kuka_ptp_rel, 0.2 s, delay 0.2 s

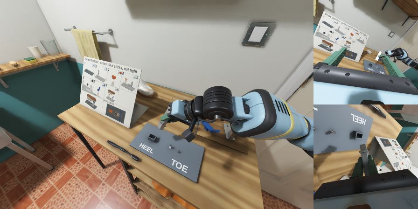R joints 102 44 -69 123 -116 63 -96, 520 -72 134, 45 54 -71, -4 81 58, 15. L joints 26 42 48 139 -79 65 1, 403 338 293, 76 -65 -7, -61 -75 26, 110. Torso joints 355. Base. Camera 217 -7 466, 77 -7 -64, -8 -100 0

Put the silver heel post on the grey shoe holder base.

R: PTP_REL {A1 0.80, A2 -1.45, A3 -2.79, A4 -0.58, A5 -2.07, A6 -3.17, A7 -12.72}
R: GRIP(0.0)
